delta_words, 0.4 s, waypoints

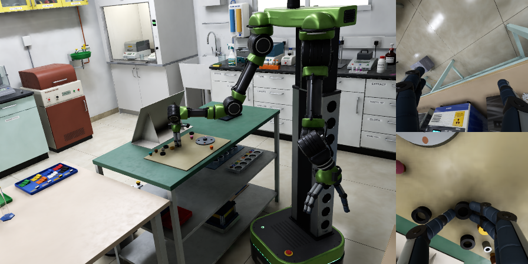R -200 822 1894, 0 100 0, 4 0 -100, 24, tips 0 -20 145, 12 21 147, -12 20 146. L 385 722 983, -12 93 -35, 97 19 16, 126, tips 0 75 145, 12 -74 147, -12 -74 147. Base. Camera 848, -4 37 93, 100 9 0

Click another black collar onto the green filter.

R right 1 up 8 away 1 close 16t500510496i500491498m500492497 L right 0 B500500500
